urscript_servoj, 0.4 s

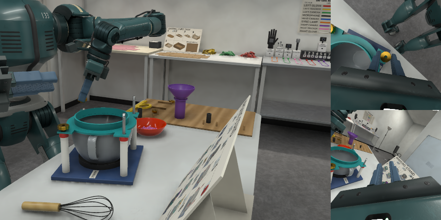R joints 69 57 -68 75 -13 61 -134, 568 -218 307, 24 97 -1, 69 -16 71, 20. L joints 97 38 -97 121 -69 70 129, 317 51 183, -23 -29 -93, -77 64 0, 29. Torso joints 345. Base. Camera 1096 -540 439, -58 76 -29, 79 62 4
servoj([1.2025, 0.9998, -1.1949, 1.3039, -0.2208, 1.0604, -2.3409]) # right
rq_move(209) # right
servoj([1.7014, 0.6653, -1.6938, 2.1064, -1.2104, 1.2291, 2.2452]) # left
rq_move(189) # left
set_torso([0.345])
set_base([0.000, 0.000, 0.0000])

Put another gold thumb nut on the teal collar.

servoj([1.6846, 0.6672, -1.7071, 2.1062, -1.2317, 1.2170, 2.2395]) # left
rq_move(255) # left
